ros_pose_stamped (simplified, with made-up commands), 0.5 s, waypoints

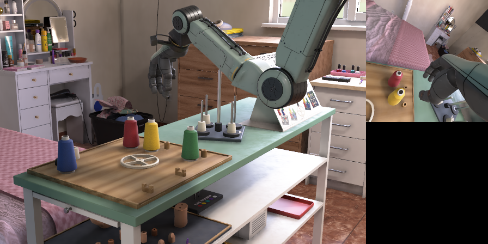R 644 -91 192, 5 -2 -100, 87 -49 6, 40, tips 19 26 149, 31 86 150, 8 86 150, -13 49 79. Base. Camera -245 1083 464, 55 -80 -25, -82 -57 1
pose: {position: {x: 0.6443, y: -0.0909, z: 0.1917}, orientation: {x: 0.863, y: 0.504, z: 0.018, w: 0.023}}
gripper: {position: 0.0405}
thumb: {thumb_x: 0.0192, thumb_y: 0.0264, thumb_z: 0.1488}
index: {index_x: 0.0312, index_y: 0.0858, index_z: 0.1497}
middle: {middle_x: 0.0078, middle_y: 0.0861, middle_z: 0.1499}
ring: {ring_x: -0.0134, ring_y: 0.0488, ring_z: 0.0793}
base: {forward: 0.0000, left: 0.0000, turn_left: 0.000}

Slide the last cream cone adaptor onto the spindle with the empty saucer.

pose: {position: {x: 0.7477, y: 0.0663, z: 0.1598}, orientation: {x: 0.719, y: 0.695, z: 0.008, w: 0.011}}
gripper: {position: 0.0407}
thumb: {thumb_x: 0.0194, thumb_y: 0.0259, thumb_z: 0.1488}
middle: {middle_x: 0.0078, middle_y: 0.0860, middle_z: 0.1498}
ring: {ring_x: -0.0134, ring_y: 0.0488, ring_z: 0.0794}
